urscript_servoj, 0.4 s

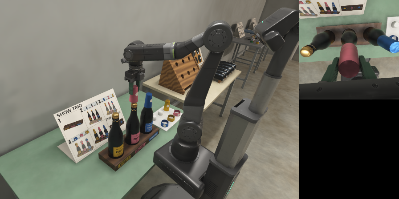R joints -28 5 98 0 78 18, 380 95 1119, 0 0 -100, 16 -99 0, 43. Torso joints 458. Base. Camera -273 687 1609, 57 -63 -52, -70 -71 9
servoj([-0.4833, 0.0884, 1.7041, 0.0002, 1.3538, 0.3191])
rq_move(156)
set_torso([0.458])
set_base([0.000, 0.000, 0.0000])

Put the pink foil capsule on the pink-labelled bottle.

servoj([-0.4822, 0.1191, 1.7876, 0.0000, 1.2393, 0.3179])
rq_move(179)
